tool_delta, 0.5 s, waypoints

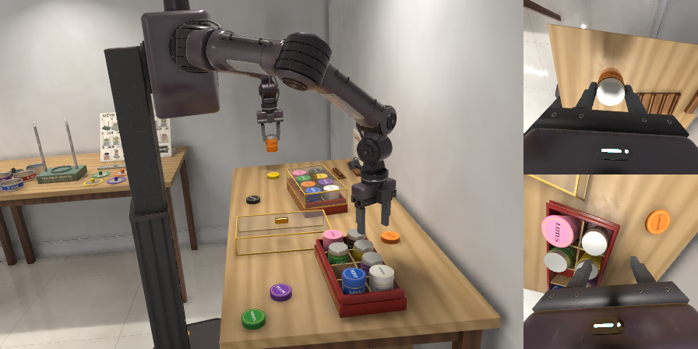R 257 508 985, 0 100 0, 88 0 48, 71. L 9 457 1771, 0 100 0, 100 0 7, 51. Base. Camera 613, -2 33 94, 100 7 0

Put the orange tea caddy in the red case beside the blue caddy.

R546601515500500578500 L368543477500500499490 B500500500
